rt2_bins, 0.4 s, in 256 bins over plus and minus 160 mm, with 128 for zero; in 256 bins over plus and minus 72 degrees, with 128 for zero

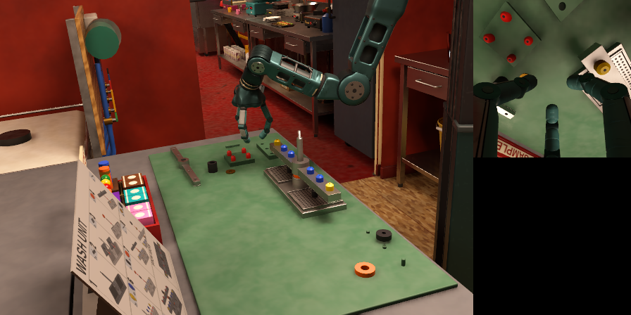R 491 24 1003, 0 3 -100, -73 68 2, 45, tips 0 -31 153, 27 15 153, -27 15 152. Base. Camera 184 1394 1487, 24 -90 -37, -97 -22 -9

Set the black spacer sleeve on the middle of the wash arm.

0 190 137 105 126 128 136 176 128 128 128 128 128 128 128 128 128 128 128 128
